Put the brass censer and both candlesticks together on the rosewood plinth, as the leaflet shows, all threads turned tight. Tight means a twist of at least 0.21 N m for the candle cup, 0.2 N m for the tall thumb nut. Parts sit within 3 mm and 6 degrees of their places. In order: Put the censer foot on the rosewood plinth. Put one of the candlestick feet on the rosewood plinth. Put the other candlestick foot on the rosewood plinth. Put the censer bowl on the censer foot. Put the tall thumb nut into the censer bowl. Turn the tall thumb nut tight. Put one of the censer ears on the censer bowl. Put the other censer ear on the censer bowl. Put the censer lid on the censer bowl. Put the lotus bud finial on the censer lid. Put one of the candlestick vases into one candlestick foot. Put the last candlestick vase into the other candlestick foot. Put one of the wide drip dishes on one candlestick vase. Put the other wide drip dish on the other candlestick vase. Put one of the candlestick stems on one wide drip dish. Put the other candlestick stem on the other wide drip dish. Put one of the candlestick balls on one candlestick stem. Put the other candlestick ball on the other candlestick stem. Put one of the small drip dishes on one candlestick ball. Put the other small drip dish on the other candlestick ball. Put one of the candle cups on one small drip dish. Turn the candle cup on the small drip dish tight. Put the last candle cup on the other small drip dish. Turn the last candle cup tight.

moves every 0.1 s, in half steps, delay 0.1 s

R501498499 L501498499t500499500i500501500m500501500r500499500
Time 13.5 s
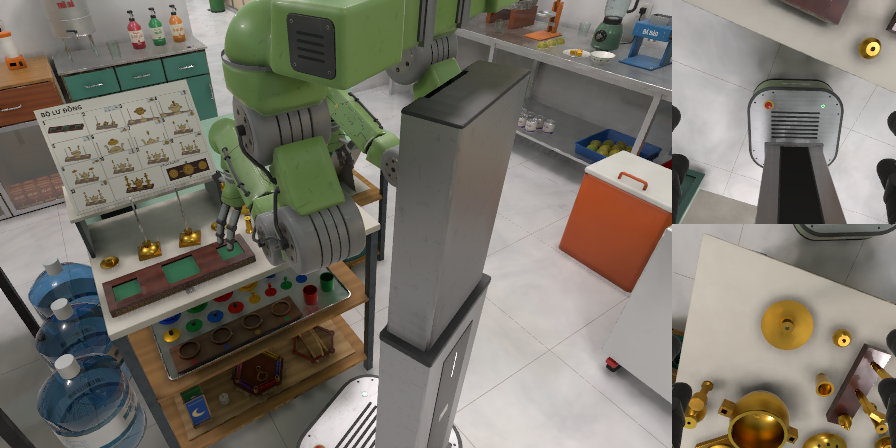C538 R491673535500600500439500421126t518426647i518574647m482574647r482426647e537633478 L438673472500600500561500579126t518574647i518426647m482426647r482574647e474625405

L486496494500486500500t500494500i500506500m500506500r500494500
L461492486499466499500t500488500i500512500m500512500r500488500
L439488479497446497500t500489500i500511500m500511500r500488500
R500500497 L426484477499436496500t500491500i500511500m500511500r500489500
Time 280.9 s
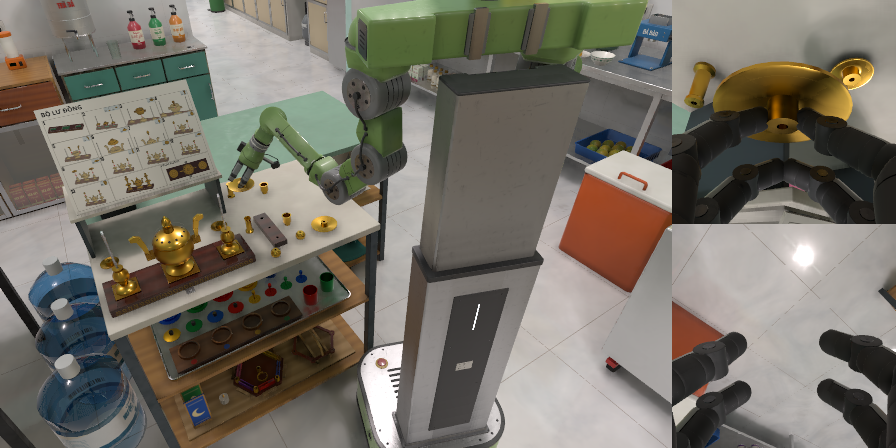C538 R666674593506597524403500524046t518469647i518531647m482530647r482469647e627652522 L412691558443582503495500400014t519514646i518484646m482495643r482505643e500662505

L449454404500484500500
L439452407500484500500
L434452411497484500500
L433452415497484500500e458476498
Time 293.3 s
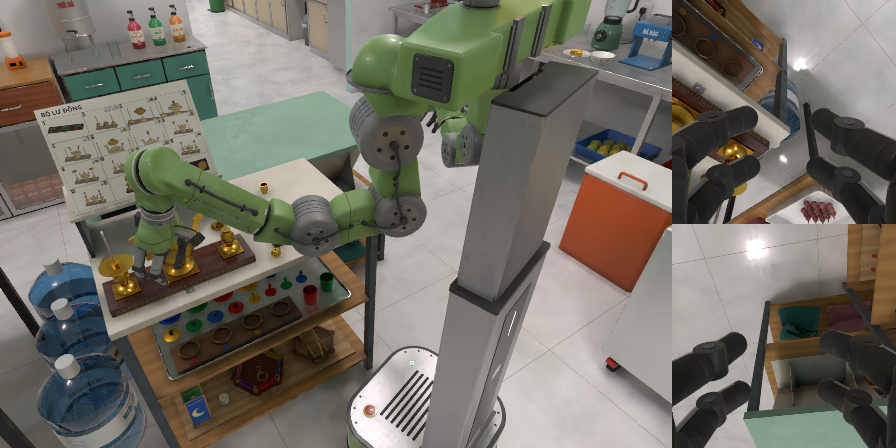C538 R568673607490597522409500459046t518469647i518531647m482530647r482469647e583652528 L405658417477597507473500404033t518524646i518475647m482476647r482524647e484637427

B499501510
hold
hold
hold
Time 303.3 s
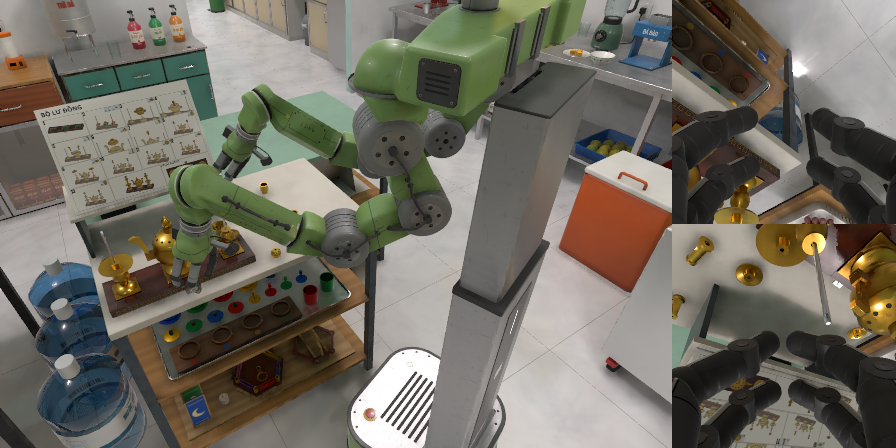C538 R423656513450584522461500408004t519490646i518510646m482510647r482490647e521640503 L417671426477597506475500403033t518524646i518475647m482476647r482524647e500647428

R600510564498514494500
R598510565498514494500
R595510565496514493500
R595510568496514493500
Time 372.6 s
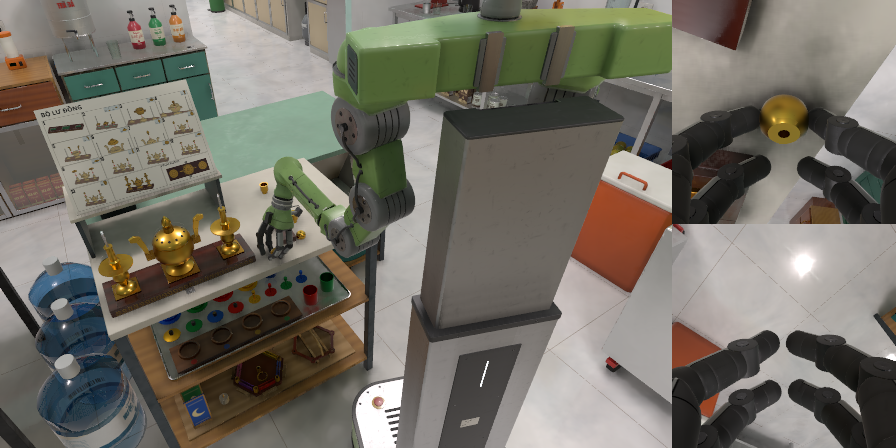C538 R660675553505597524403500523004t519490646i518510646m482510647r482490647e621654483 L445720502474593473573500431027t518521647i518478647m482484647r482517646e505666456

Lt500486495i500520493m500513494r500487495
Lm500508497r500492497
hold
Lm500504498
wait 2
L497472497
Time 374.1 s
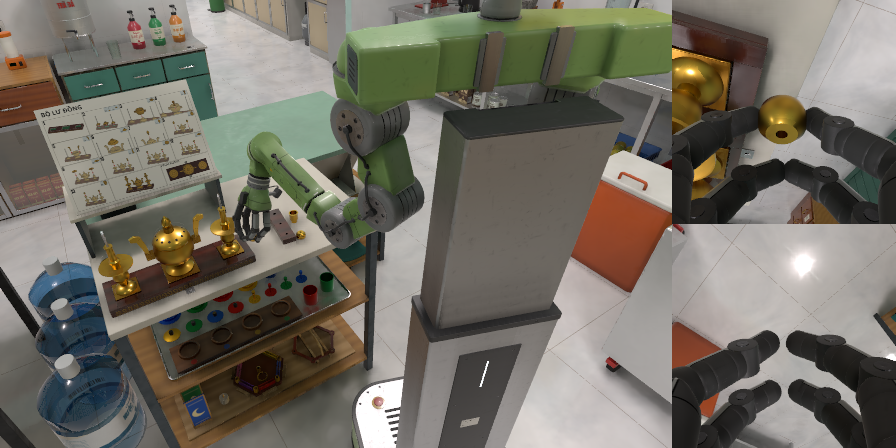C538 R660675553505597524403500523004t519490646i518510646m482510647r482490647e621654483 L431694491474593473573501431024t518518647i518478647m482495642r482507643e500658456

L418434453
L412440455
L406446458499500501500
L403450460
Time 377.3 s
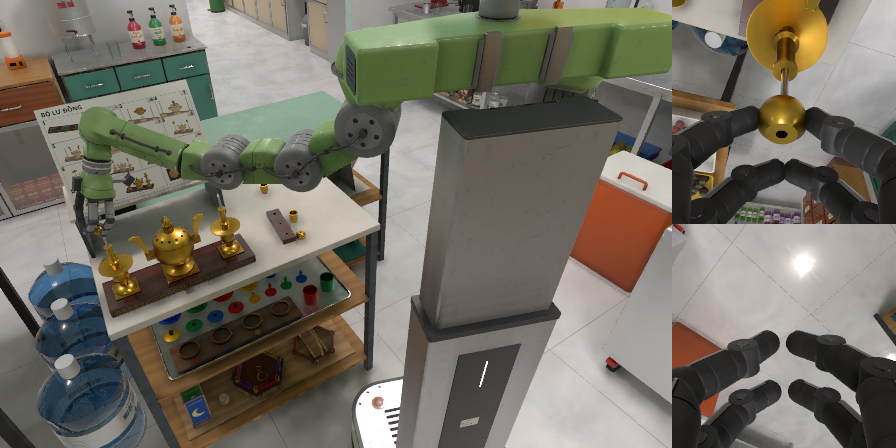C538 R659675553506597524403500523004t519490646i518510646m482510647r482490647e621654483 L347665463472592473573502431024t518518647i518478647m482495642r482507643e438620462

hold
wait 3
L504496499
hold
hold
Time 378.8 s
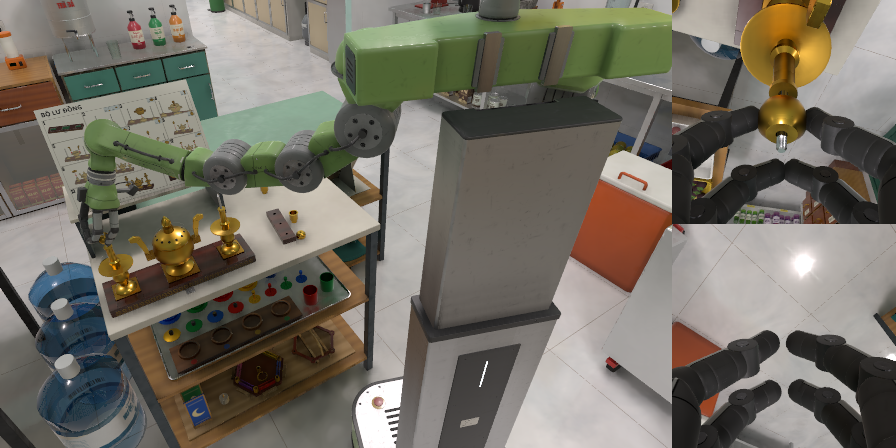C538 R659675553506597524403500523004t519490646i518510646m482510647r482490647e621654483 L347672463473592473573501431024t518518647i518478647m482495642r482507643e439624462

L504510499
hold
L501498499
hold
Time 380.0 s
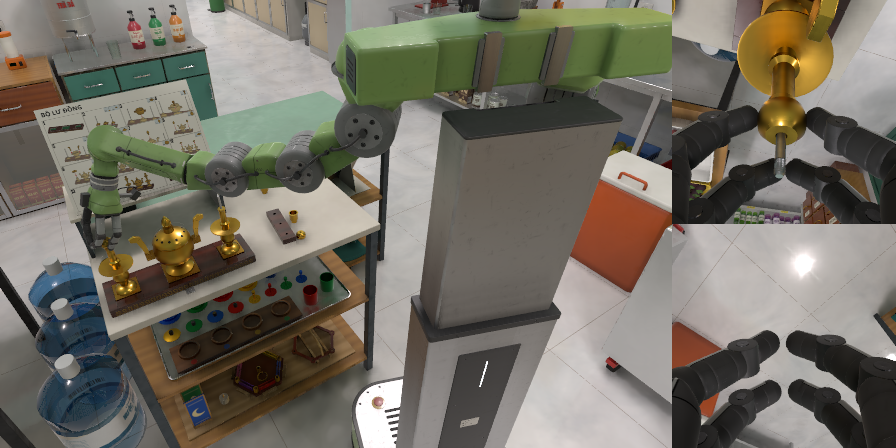C538 R659675553506597524403500523004t519490646i518510646m482510647r482490647e621654483 L347675463472592473573502431030t518521647i518476647m482492643r482509643e439625462

Lt500508499i500492499m500483502r500516502
Li500495500m500483503r500516503
Li500498499m500487502r500512502
Lt500501500i500501500m500493502
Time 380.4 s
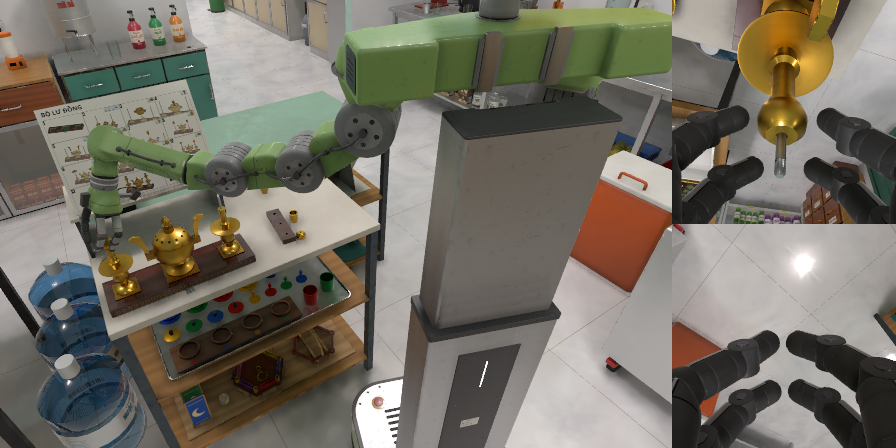C538 R659675553506597524403500523004t519490646i518510646m482510647r482490647e621654483 L347675463472592473573502431044t518529646i518470647m482475646r482525646e439625462

Lm500496501r500503501
L503494500t500501500r500503500
L510472505500502500500m500498500r500502500
L521450511500506500500
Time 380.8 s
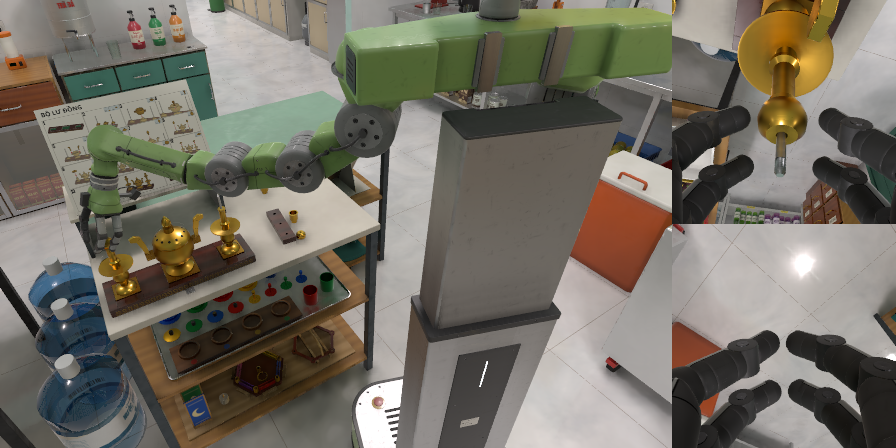C538 R659675553506597524403500523004t519490646i518510646m482510647r482490647e621654483 L347675463472592473573502431043t518530646i518471647m482471646r482529646e439625462

L547444517500524500500
L574452520501544499500
L591470518500558497500
L598482514502566496500
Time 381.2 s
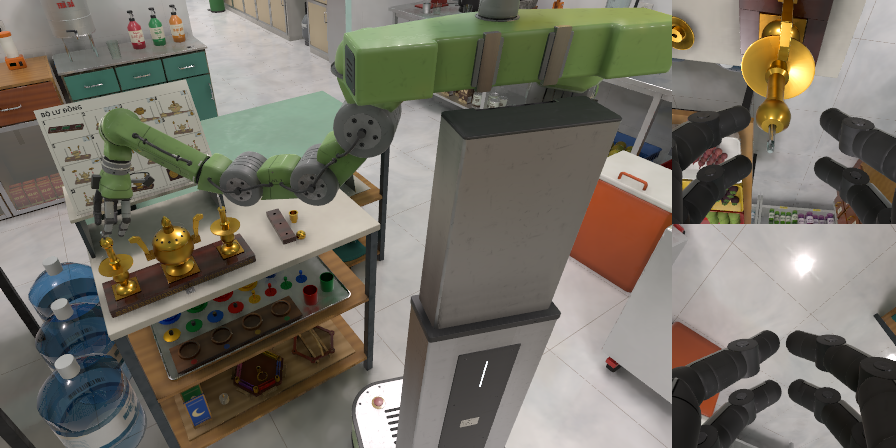C538 R659675553506597524403500523004t519490646i518510646m482510647r482490647e621654483 L357665468467592480556502417044t518530646i518471647m482470646r482529646e447631462

L601496514500572494500
L600504513500572494500
L597510513498572494500
L594514513498572494500
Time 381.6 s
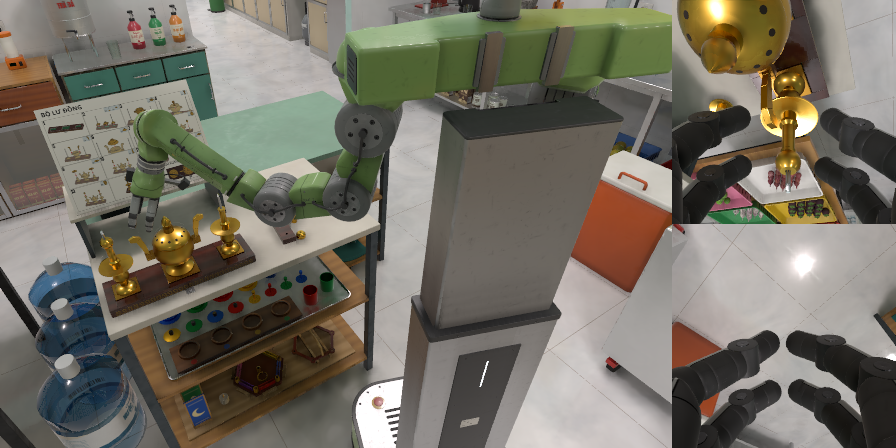C538 R659675553506597524403500523004t519490646i518510646m482510647r482490647e621654483 L377664472463593498510502400044t518530646i518471647m482470646r482529646e463643457

L593516514498572494500
L589520512498572494500
L587524514498572494500
L584526516498572494500
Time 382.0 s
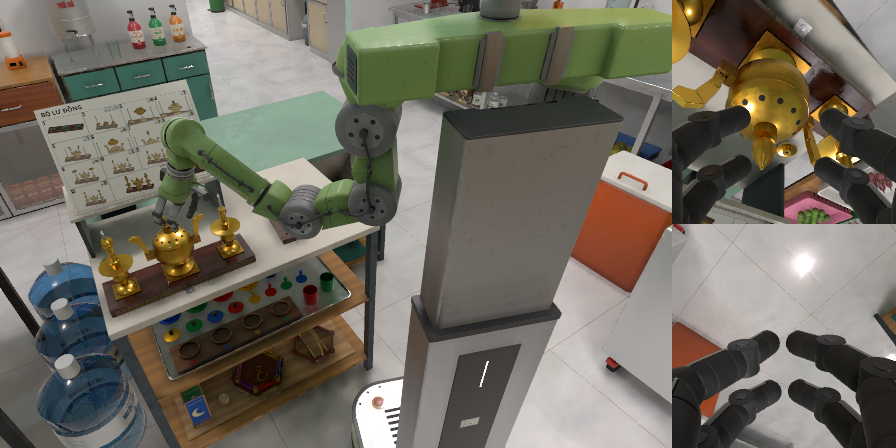C538 R659675553506597524403500523004t519490646i518510646m482510647r482490647e621654483 L396667476469594513460500408044t518530646i518471647m482470646r482529646e478648453

L582528520498572494500
L581530525498572494500
L578530530497572497500
L574530535497570497500
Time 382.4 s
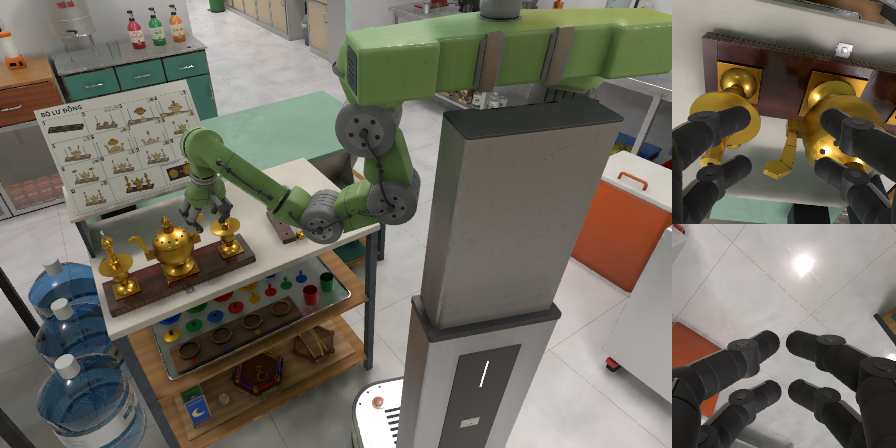C538 R659675553506597524403500523004t519490646i518510646m482510647r482490647e621654483 L413673482481595524420500439044t518530646i518471647m482470646r482529646e489650451

L573530540497572497500
L568530544496572498500
L565528549496570498500
L565530552496570498500
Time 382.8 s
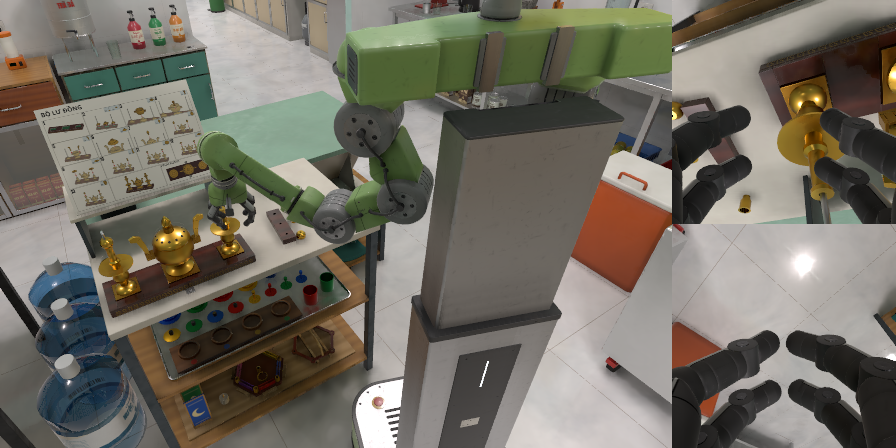C538 R660675553506597524403500523004t519490646i518510646m482510647r482490647e621654483 L428679491496596527401499486044t518530646i518471647m482470646r482529646e496650450

L563530553497572500500
L562532555497572500500
L565534558497570500500
L569538559499570501500
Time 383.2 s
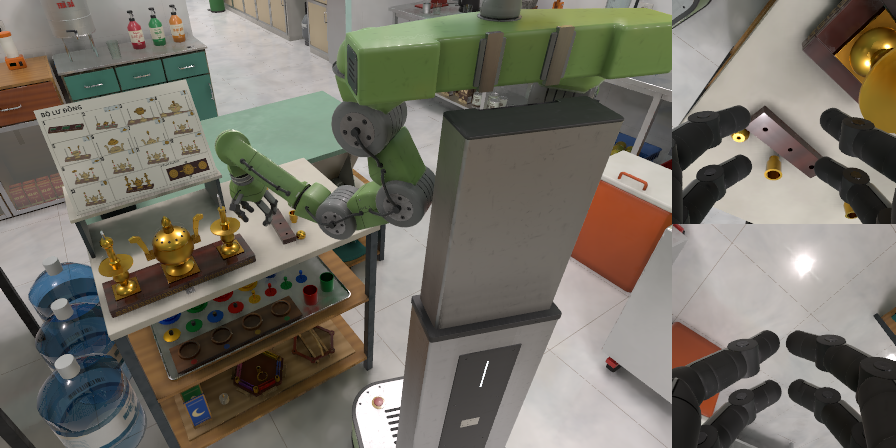C538 R660675553506597524403500523004t519490646i518510646m482510647r482490647e621654483 L441686503509597523407500536044t518530646i518471647m482470646r482529646e499648452

L571542562499570501500
L570542561499570501500
L569544559500570503500
L566550556500568503500
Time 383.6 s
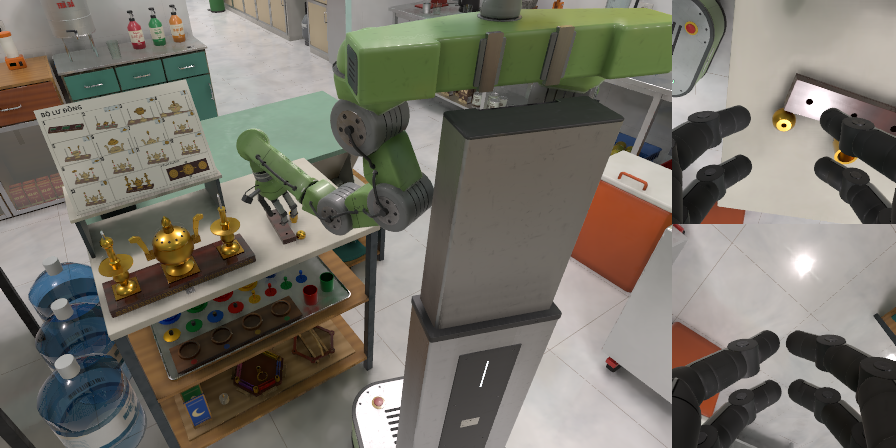C538 R660675553506597524403500523004t519490646i518510646m482510647r482490647e621654483 L455695516517598514436501577044t518530646i518471647m482470646r482529646e500649456

L557552546500558503500
L543552534501544501500
L527550519501526501500
L515542508
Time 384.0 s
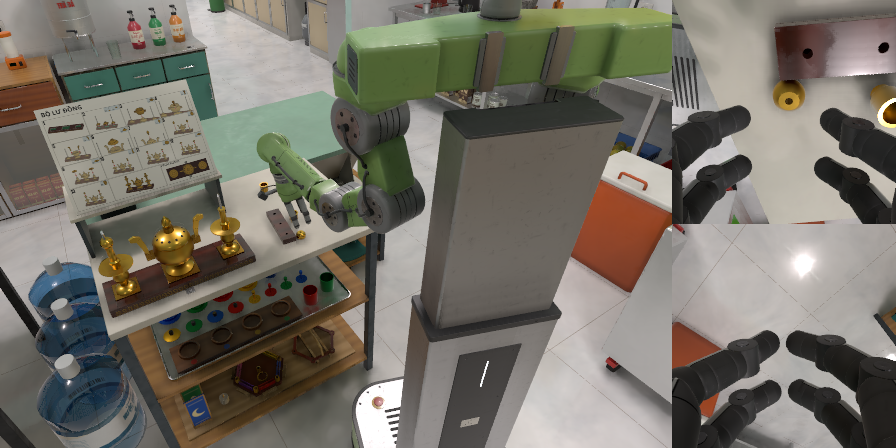C538 R660675553505597524403500523004t519490646i518510646m482510647r482490647e621654483 L466706525520598505470501595044t518530646i518471647m482470646r482529646e500651461

L506524500503502500500
L500508497
hold
L500498497500500500500
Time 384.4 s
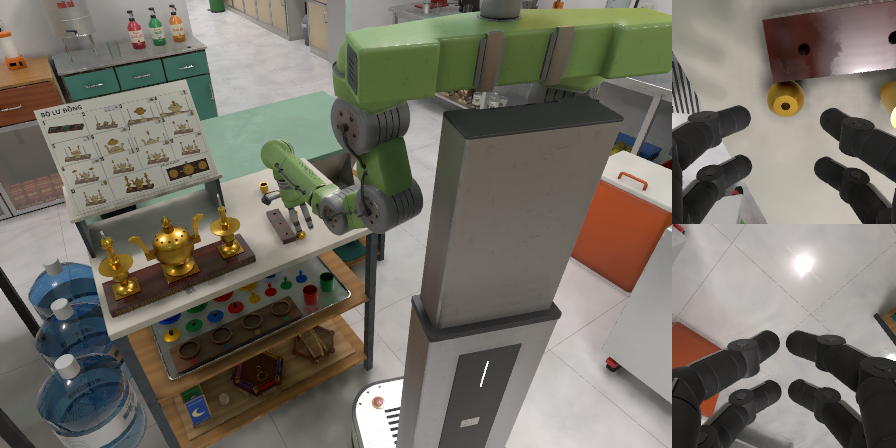C538 R660675553505597524403500523004t519490646i518510646m482510647r482490647e621654483 L467710526520598506472500596044t518530646i518471647m482470646r482529646e501653461

hold
hold
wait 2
L497500497
hold
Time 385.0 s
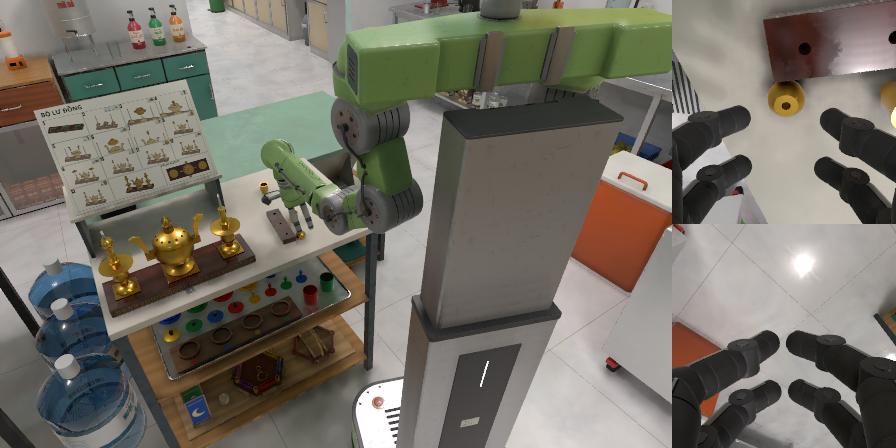C538 R660675553505597524403500523004t519490646i518510646m482510647r482490647e621654483 L467710526520598506472500596044t518530646i518471647m482470646r482529646e501653461

hold
L499500499
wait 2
L503510500
L505522503
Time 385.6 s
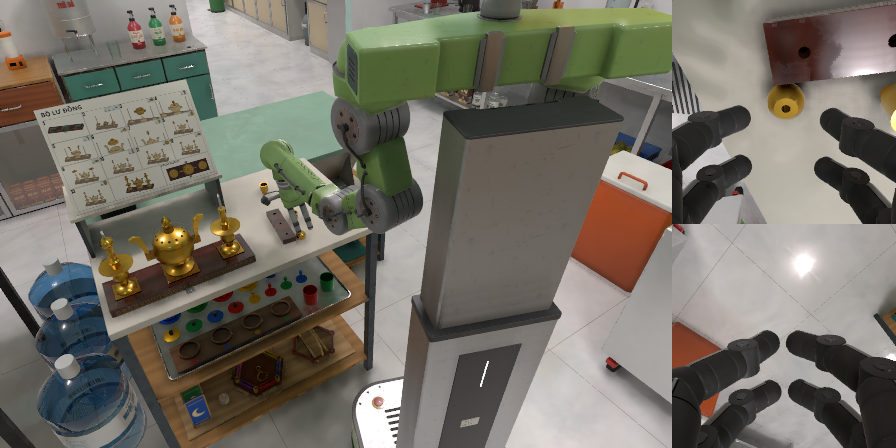C538 R660675553505597524403500523004t519490646i518510646m482510647r482490647e621654483 L467711526520598506472500596044t518530646i518471647m482470646r482529646e501653461

L508532503500498500500
L507532502
L506530500
L504524499
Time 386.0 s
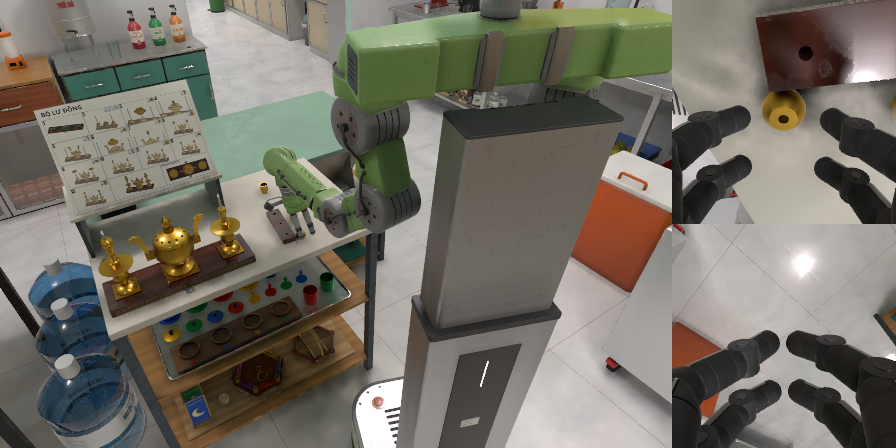C538 R660675553505597524403500523004t519490646i518510646m482510647r482490647e621654483 L468717527520598506472500596044t518530646i518471647m482470646r482529646e501655461

L504518499
L503512497
L501506499
hold
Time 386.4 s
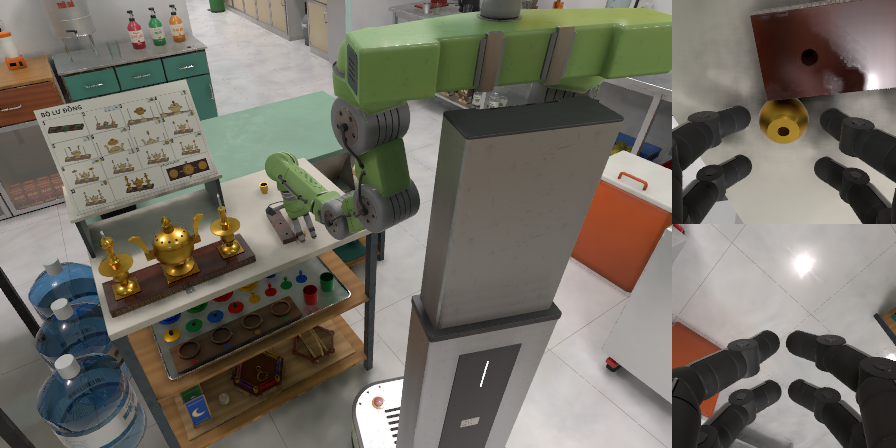C538 R660675553505597524403500523004t519490646i518510646m482510647r482490647e621654483 L469721527520598506472500596044t518530646i518471647m482470646r482529646e501657461

hold
Lt500498500i500503500m500503500r500498500
Lt500492500i500509500m500508500r500492500
Lt500489500i500512500m500512500r500489500
Lt500489500i500512500m500512500r500489500
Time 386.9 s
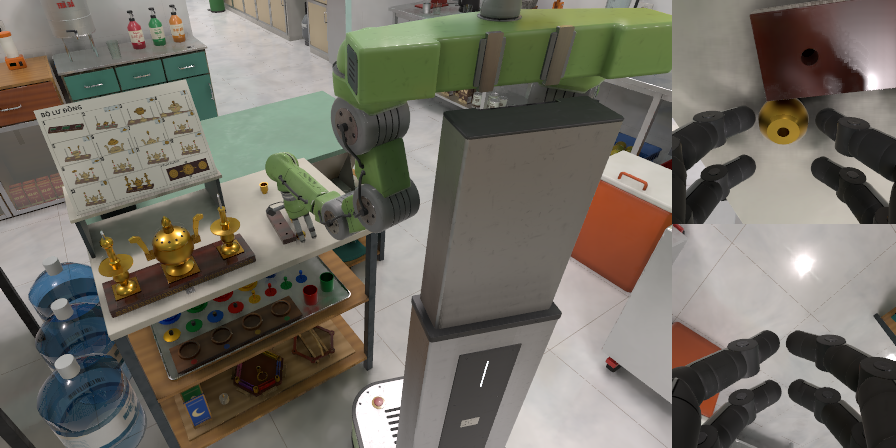C538 R660675553505597524403500523004t519490646i518510646m482510647r482490647e621654483 L469721527520598506471500596034t518525646i518476647m482475647r482525646e501657461

Lt500501500i500502499m500501500r500499500
Lt500497498i500508496m500504498r500496498
Lt500492496i500514493m500508495r500491495
Lt500489496i500515494m500511495r500489495
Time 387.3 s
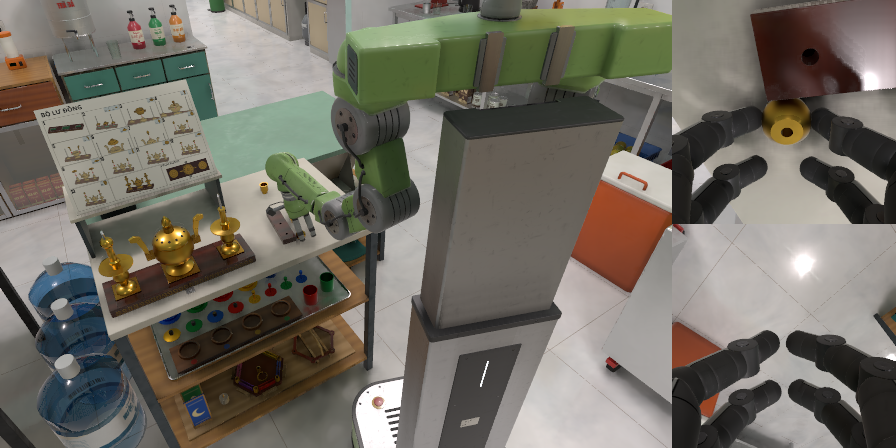C538 R660675553505597524403500523004t519490646i518510646m482510647r482490647e621654483 L469721527520598506471500596028t518523646i518479646m482482646r482518645e501657460

L499498499t500487496i500516495m500511496r500489496
Lt500487496i500515496m500506499r500494499
Lr500497500
Li500516495
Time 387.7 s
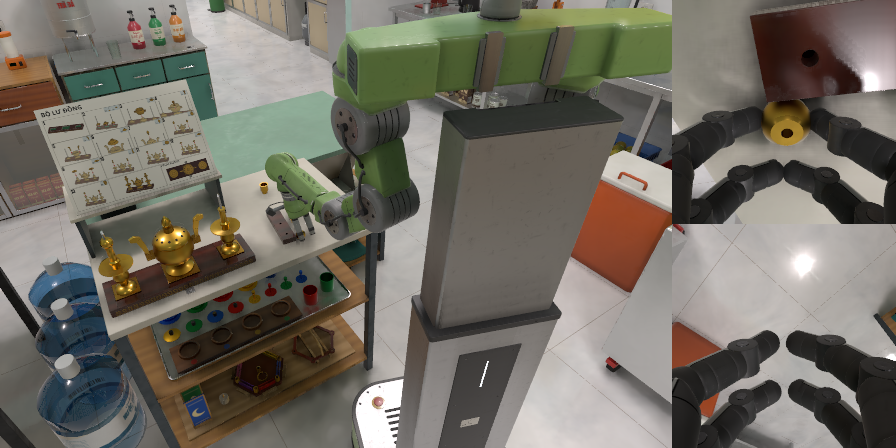C538 R660675553505597524403500523004t519490646i518510646m482510647r482490647e621654483 L469721527520598506471500596027t518522646i518479646m482493642r482507641e501657461

hold
L500494497
L500472497
L497444497500494500500
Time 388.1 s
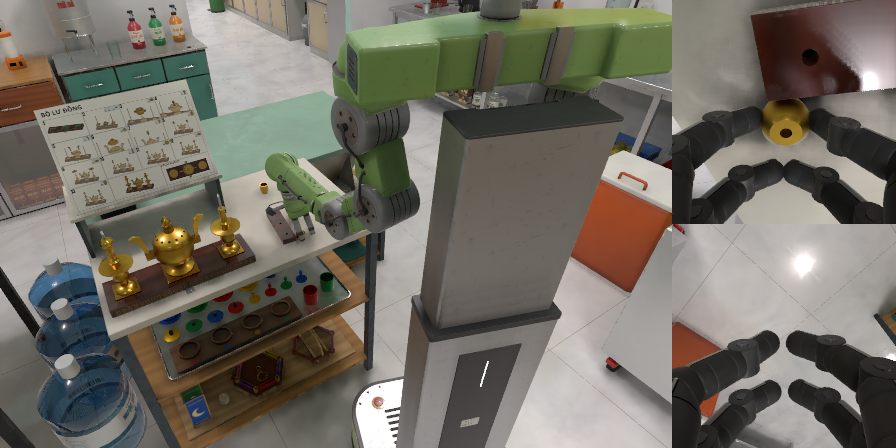C538 R660675553505597524403500523004t519490646i518510646m482510647r482490647e621654483 L469720527520598506471500596027t518522646i518479646m482493642r482507642e501657460

L479420495500476500500
L458408486501456499500
L439408479501442499500
L426414474500432500500
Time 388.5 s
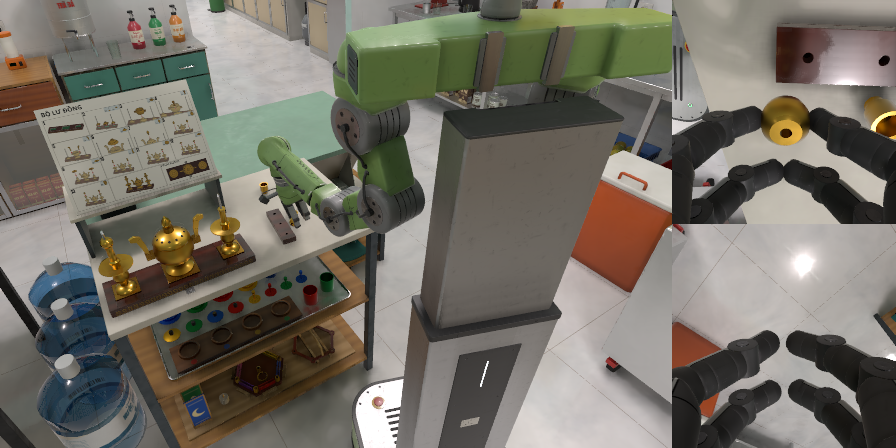C538 R660675553505597524403500523004t519490646i518510646m482510647r482490647e621654483 L462702525517598512447499585026t518522646i518479646m482493642r482507642e500652459

L424422474499428499500
L425424476499426499500
L428426476500426500500
L428426476500426500500
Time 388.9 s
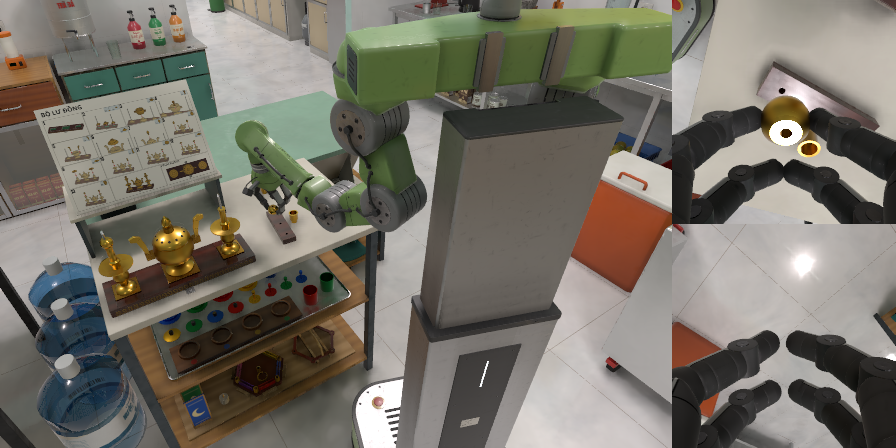C538 R660675553505597524403500523004t519490646i518510646m482510647r482490647e621654483 L448688520511598519415500552026t518522646i518479646m482493642r482507642e497649459

L428428476500428500500
L428426476499428501500
L428428476499428501500e465466512
L426426477499428501500
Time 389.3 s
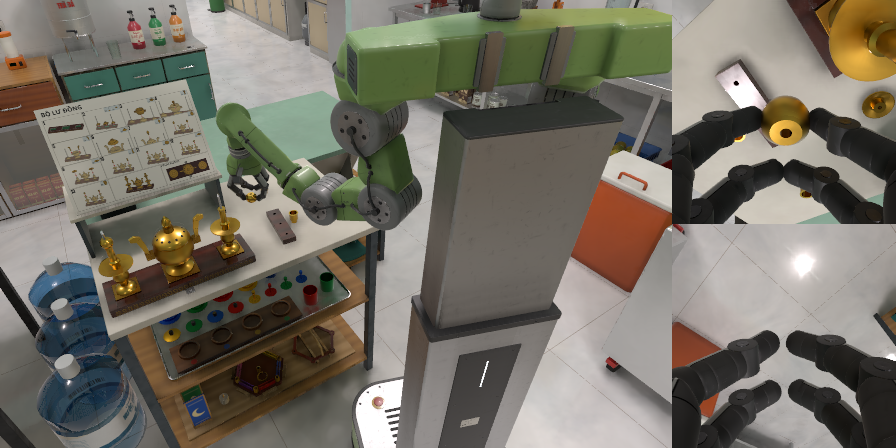C538 R659675553505597524403500523004t519490646i518510646m482510647r482490647e621654483 L431671515499598522400500496026t518522646i518479646m482493642r482507642e489643461

L423424477501428501500
L424424474501430501500
L431446476499442501500
L443474481499458501500
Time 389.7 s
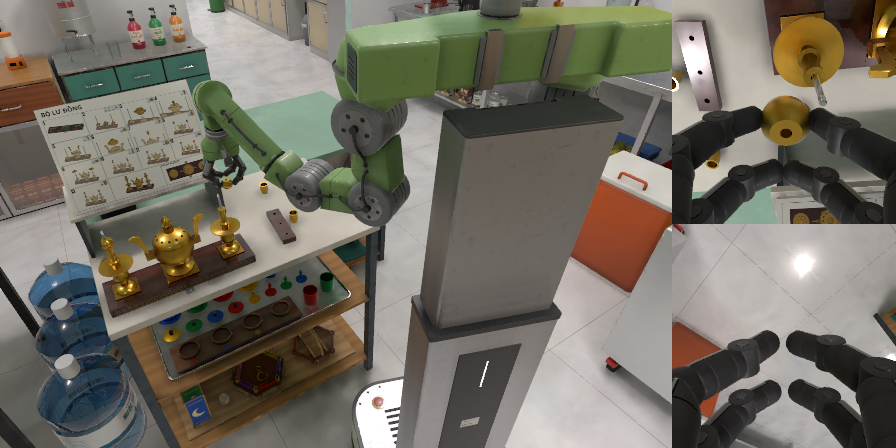C538 R659675553505597524403500523004t519490646i518510646m482510647r482490647e621654483 L417658510489597520411500454026t518522646i518479646m482493642r482507642e482637464

L468508488499474501500
L490526495501488501500
L501524499
hold
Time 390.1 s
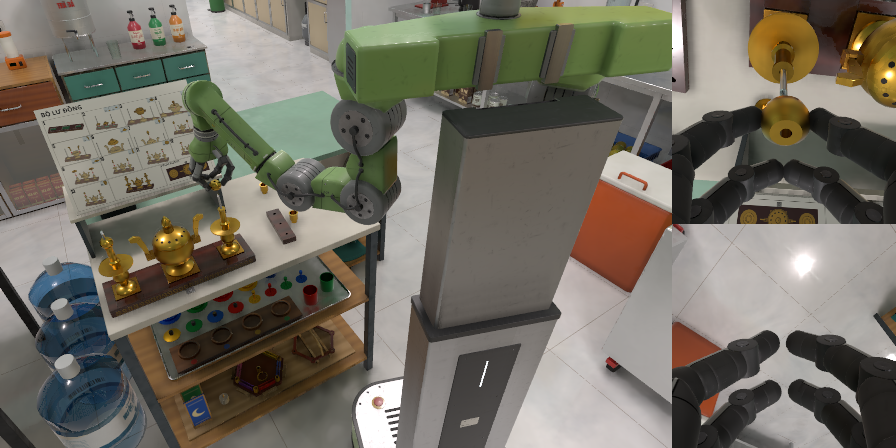C538 R659675553506597524403500523004t519490646i518510646m482510647r482490647e621654483 L411661508486598517420499440026t518522646i518479646m482493642r482507642e477638465

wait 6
L503498497
hold
Le513466494
L501498499
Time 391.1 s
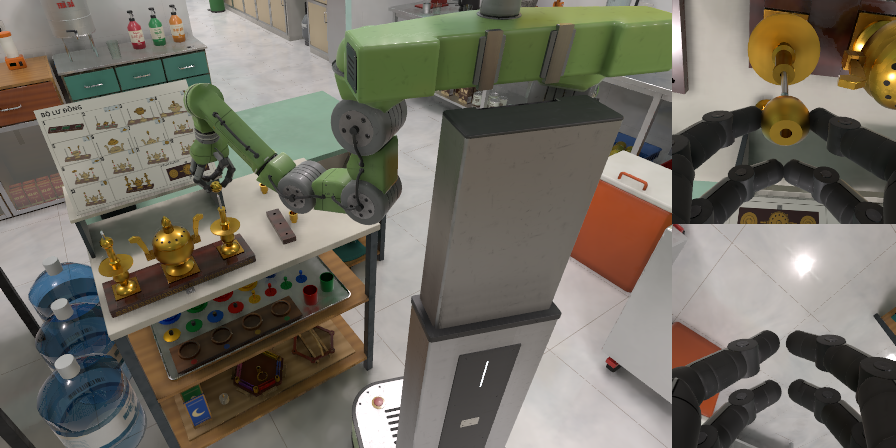C538 R659675553506597524403500523004t519490646i518510646m482510647r482490647e621654483 L411661508486597517420499440026t518522646i518479646m482493642r482507642e477639465

L501502499
L501506499499500501500
L501508499498500504500
L501508499e507504499
L503508497e506502498
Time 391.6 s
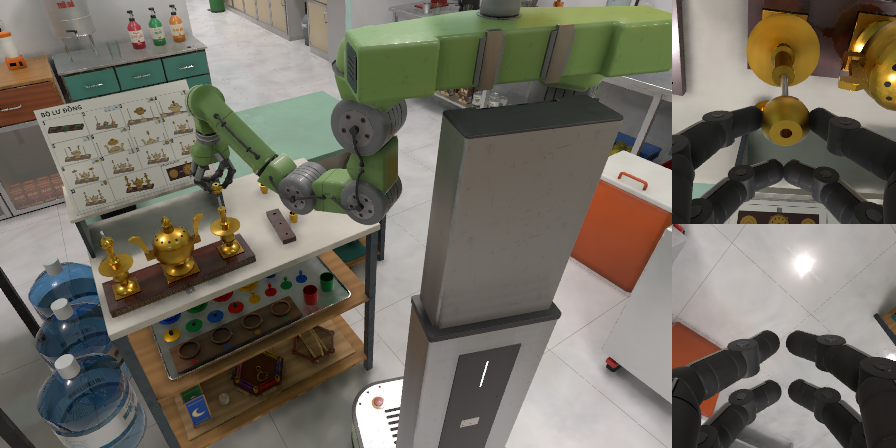C538 R659675553506597524403500523004t519490646i518510646m482510647r482490647e621654483 L411662508485597517420498441026t518522646i518479646m482493642r482507642e478640465

L503508497e503502497
L501508499e501506499
L500508497e501504499
L500506497
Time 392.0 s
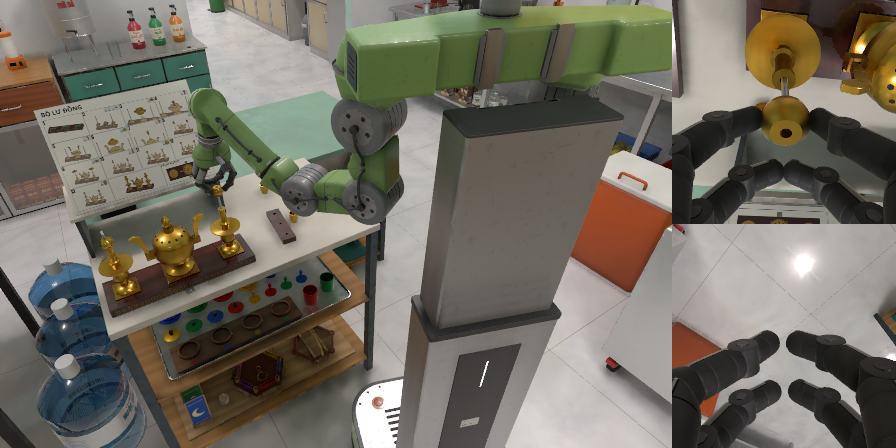C538 R659675553506597524403500523004t519490646i518510646m482510647r482490647e621654483 L411664509484597517420497441026t518522646i518479646m482493642r482507642e479641464

hold
hold
hold
L501508499
L501522499
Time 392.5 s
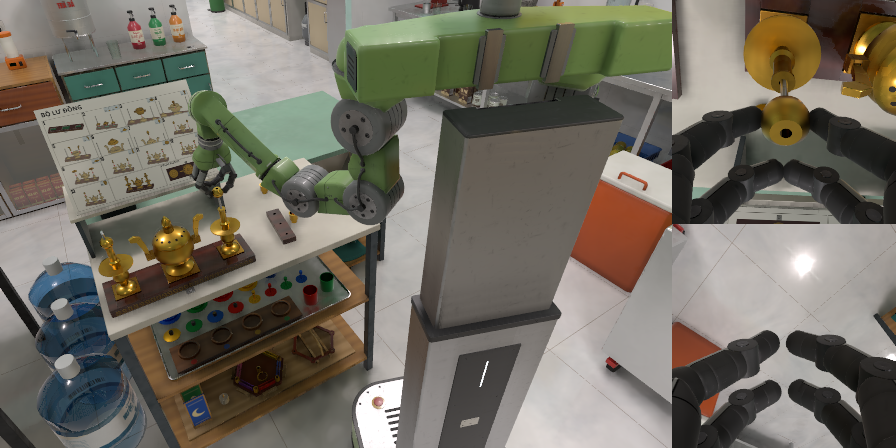C538 R659675553506597524403500523004t519490646i518510646m482510647r482490647e621654483 L411665508484597517420497441026t518522646i518479646m482493642r482507642e479642464

L501532499
L501534499
L501530499
L501524499
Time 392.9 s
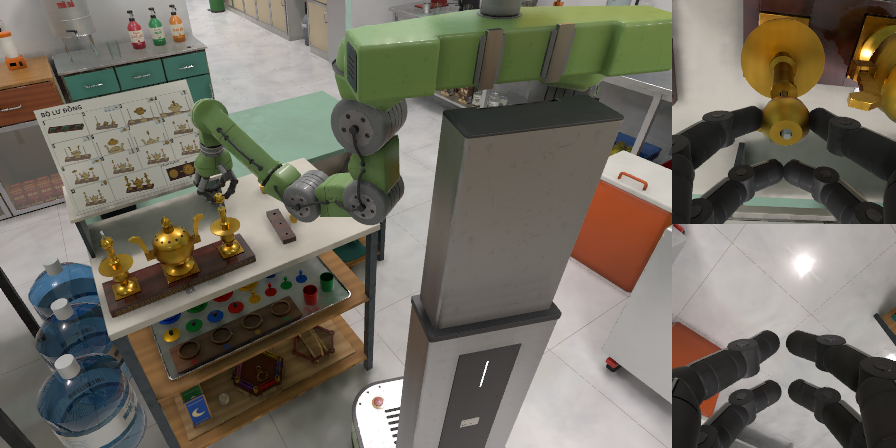C538 R659675553506597524403500523004t519490646i518510646m482510647r482490647e621654483 L411671509484597516420497441026t518522646i518479646m482493642r482507642e480645464

L501516499
L501510499
L500504497
hold
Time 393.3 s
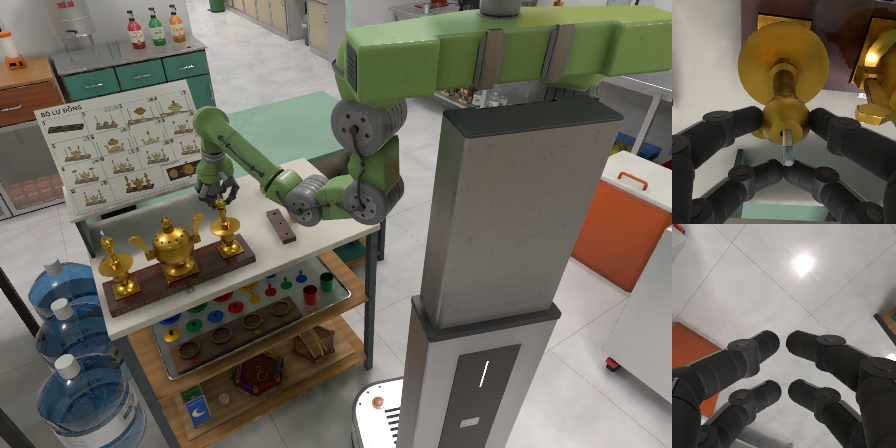C538 R659675553506597524403500523004t519490646i518510646m482510647r482490647e621654483 L411676509484597517420497441026t518522646i518480646m482493642r482507642e481648463

hold
hold
L503498497t500494499i500508498m500501500r500499500
Lt499500500i500501500m500501500r500499500
Lt500501500i500499500m500499500r500501500
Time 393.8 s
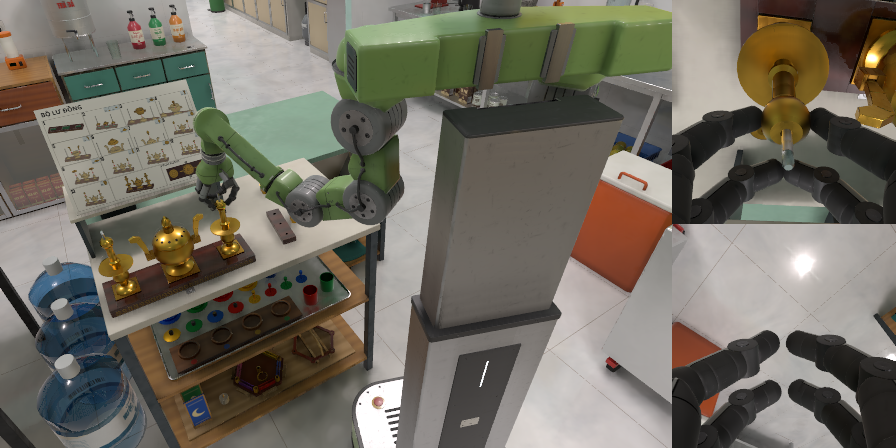C538 R659675553506597524403500523004t519490646i518510646m482510647r482490647e621654483 L411676508484597517420497441027t518522647i518479647m482493642r482507642e481648463

Lt500501500i500498500m500498500r500502500
Lt501502500i500498500m500497500r500503500
Lt500502499i500498499m500497500r500503500
Lt500507500i500494500m500485503r500514503
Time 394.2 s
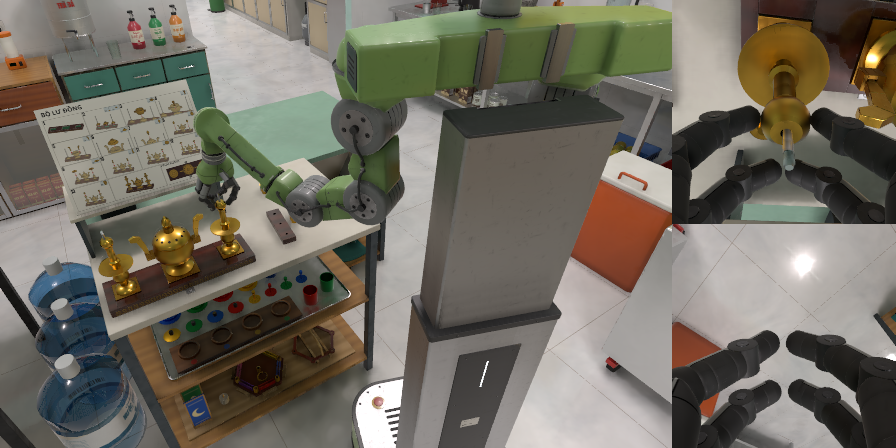C538 R659675553506597524403500523004t519490646i518510646m482510647r482490647e621654483 L411676508484597517420497441032t519525647i518477647m482491642r482510642e481648463

Lt500505500m500484503r500516503
Lt500502500m500485503r500515503
Lm500491502r500509502
L501486499t500495500i500505500m500502501r500498501
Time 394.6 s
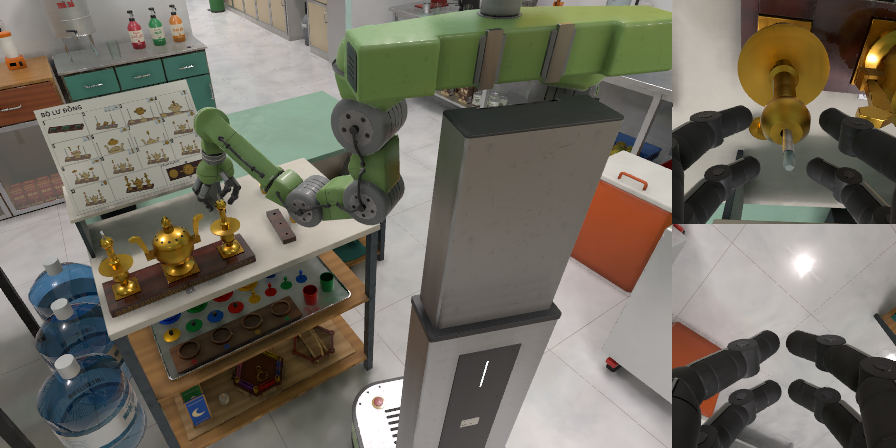C538 R659675553506597524403500523004t519490646i518510646m482510647r482490647e621654483 L411676508484597516420497441042t518529646i518472647m482475646r482525645e481648463

L501462499m500503501r500497501
L499434499t500496500i500505499m500504500r500496500
L499412499501498499500t500496500i500505500m500504500r500496500
Re500502500 L498428510503490500500t500499500i500502500m500502500r500499500e488446511
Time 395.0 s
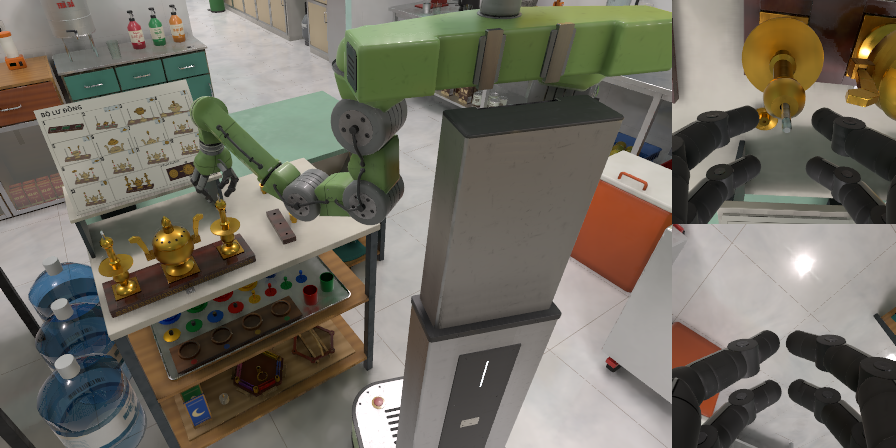C538 R659675553506597524403500523004t519490646i518510646m482510647r482490647e621654483 L411667508484597517420497440032t518524646i518477646m482477647r482523646e480644464

L495474531504480502500t500496499i500507498m500507498r500494498
L490524549504472502500t500499500i500501500m500501500r500499500
L485554556504468502500t500498499i500503499m500503499r500497499
L483566553505466503500t500494499i500508498m500508498r500492498
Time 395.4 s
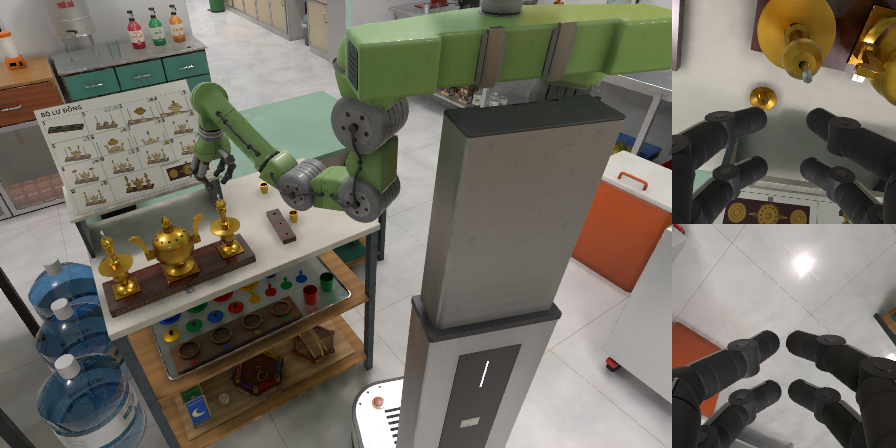C538 R660675553505597524403500523004t519490646i518510646m482510647r482490647e621654483 L409664516481597516430498429025t518521646i518481646m482481646r482520646e477639467

L483568553507464505500t500500501i500500501m500500501r500500501
L484568552505464506500t500497500i500505499m500505499r500495499
L486566553505464506500t500502501i500495502m500494502r500505502
L487564554507466507500m500495501
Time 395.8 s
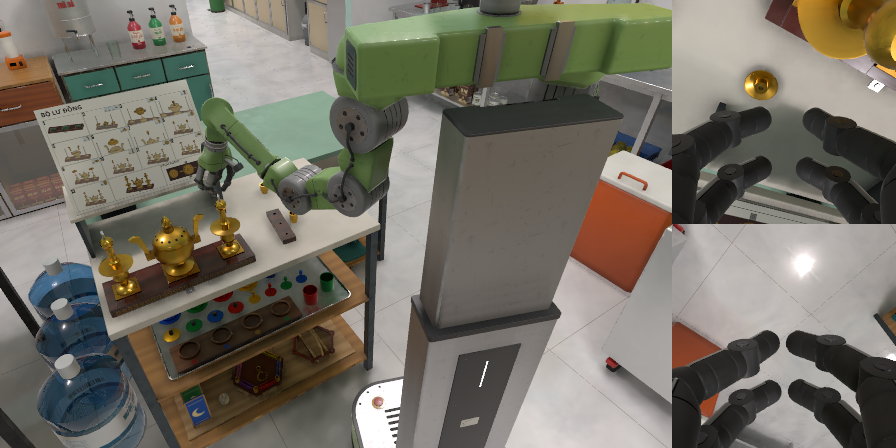C538 R659675553506597524403500523004t519490646i518510646m482510647r482490647e621654483 L405678527475596513450499414018t518519646i518485645m482485645r482516645e476646473

L491562559507466507500i500495501
L491566553505468506500
L486578542504472504500
L480582526504482504500
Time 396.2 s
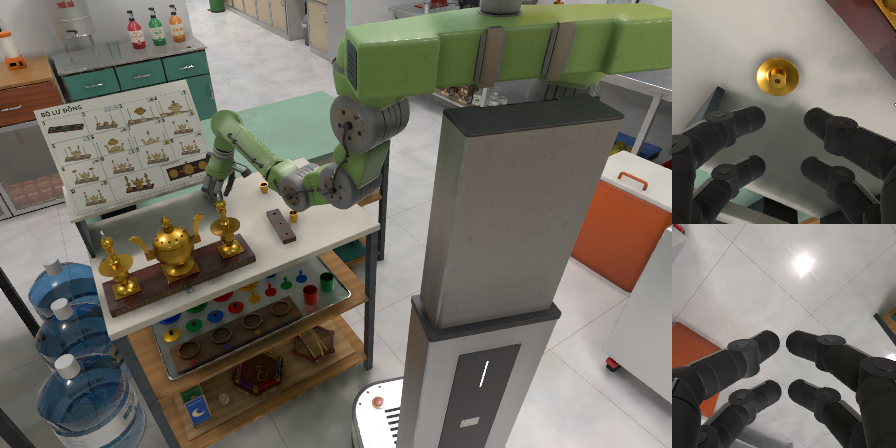C538 R660675553505597524403500523004t519490646i518510646m482510647r482490647e621654483 L402692538469595509471500404024t518520646i518480647m482480647r482520647e476649479

L478574511503492503500
L480562505
L483548502
L490532501
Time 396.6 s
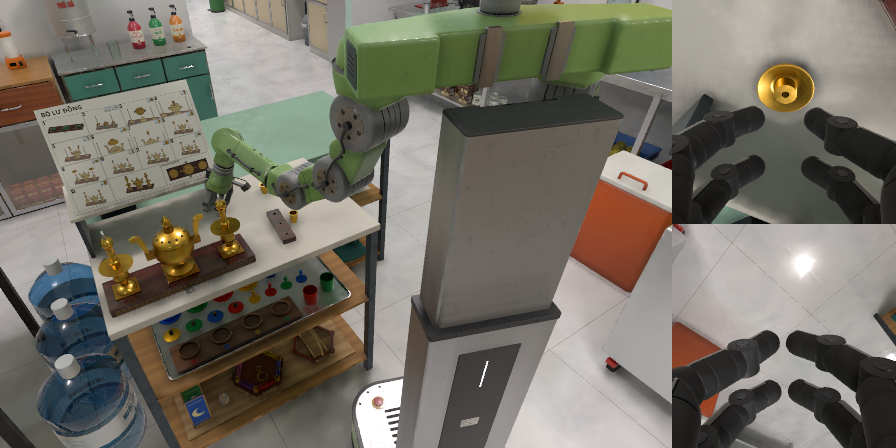C538 R659675553506597524403500523004t519490646i518510646m482510647r482490647e621654483 L397707541467594508477500403024t518520646i518480646m482480647r482520647e474650482

L496514498
hold
hold
L501498499
